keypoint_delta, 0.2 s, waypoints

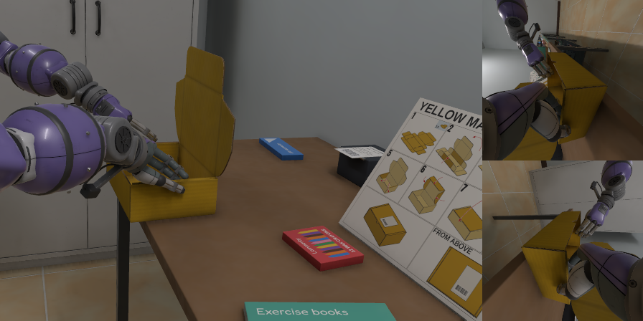R -96 350 893, 73 61 30, -38 0 92, 4, tips 11 36 124, 20 55 126, 4 56 125, -13 52 122. L -192 341 1111, 72 62 31, -41 1 91, 9, tips 15 -32 124, 21 -56 126, 4 -56 126, -13 -54 122. Base. Camera 1172, 3 31 95, 100 -8 0

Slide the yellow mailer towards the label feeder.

R500504501495503503498503495t507522492i500489496m500495498r501497499 L500502501504500493496500511t501494499i500504498m500501499r500504500 B500500500
